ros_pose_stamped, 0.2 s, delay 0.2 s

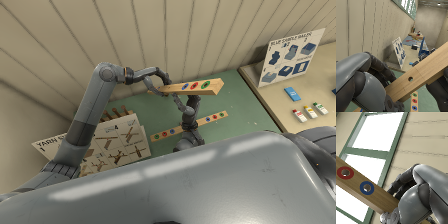R 361 -122 404, 50 55 67, 61 -77 18, 30, tips 16 23 123, 26 70 125, 6 70 124, -15 70 121. L 428 -83 342, -52 -57 -64, -62 77 -18, 33, tips 17 -21 124, 26 -70 125, 6 -70 125, -15 -69 122. Base. Head -14 64. Camera 110 -15 791, 42 -11 -90, -25 -97 0
right_pose: {position: {x: 0.3610, y: -0.1222, z: 0.4040}, orientation: {x: -0.348, y: -0.210, z: -0.874, w: 0.267}}
right_gripper: {position: 0.0301}
right_thumb: {thumb_x: 0.0165, thumb_y: 0.0232, thumb_z: 0.1234}
right_index: {index_x: 0.0256, index_y: 0.0696, index_z: 0.1249}
right_middle: {middle_x: 0.0056, middle_y: 0.0698, middle_z: 0.1245}
right_ring: {ring_x: -0.0146, ring_y: 0.0698, ring_z: 0.1209}
left_pose: {position: {x: 0.4279, y: -0.0830, z: 0.3417}, orientation: {x: 0.265, y: -0.866, z: 0.216, w: 0.364}}
left_gripper: {position: 0.0327}
left_thumb: {thumb_x: 0.0170, thumb_y: -0.0210, thumb_z: 0.1241}
left_index: {index_x: 0.0256, index_y: -0.0701, index_z: 0.1252}
left_middle: {middle_x: 0.0056, middle_y: -0.0701, middle_z: 0.1252}
left_ring: {ring_x: -0.0146, ring_y: -0.0695, ring_z: 0.1215}
base: {forward: 0.0000, left: 0.0000, turn_left: 0.000}
head: {pan: -0.250, tilt: 1.120}

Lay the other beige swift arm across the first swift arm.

right_pose: {position: {x: 0.3609, y: -0.1220, z: 0.4045}, orientation: {x: -0.347, y: -0.209, z: -0.875, w: 0.267}}
right_gripper: {position: 0.0141}
right_thumb: {thumb_x: 0.0174, thumb_y: 0.0302, thumb_z: 0.1224}
right_index: {index_x: 0.0256, index_y: 0.0656, index_z: 0.1239}
right_middle: {middle_x: 0.0056, middle_y: 0.0679, middle_z: 0.1245}
right_ring: {ring_x: -0.0146, ring_y: 0.0689, ring_z: 0.1209}
left_pose: {position: {x: 0.4278, y: -0.0831, z: 0.3418}, orientation: {x: 0.265, y: -0.866, z: 0.216, w: 0.364}}
left_gripper: {position: 0.0151}
left_thumb: {thumb_x: 0.0208, thumb_y: -0.0601, thumb_z: 0.1093}
left_index: {index_x: 0.0236, index_y: -0.0487, index_z: 0.1183}
left_middle: {middle_x: 0.0056, middle_y: -0.0584, middle_z: 0.1209}
left_ring: {ring_x: -0.0146, ring_y: -0.0636, ring_z: 0.1196}
base: {forward: -0.0001, left: 0.0000, turn_left: 0.000}
